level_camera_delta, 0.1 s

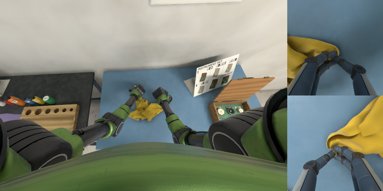R 182 951 338, 1 100 0, -100 1 0, 0, tips 0 -7 145, 12 5 147, -12 3 146. L -44 974 445, 0 100 0, -15 0 99, 0, tips 0 2 143, 12 -5 145, -12 -1 145. Base. Head -4 66. Camera 998, 0 91 41, 100 0 0

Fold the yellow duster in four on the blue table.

R500500500t500526484i500478488m500481489 L499499500500500500536t500529503i500472502m500468502 B500500500
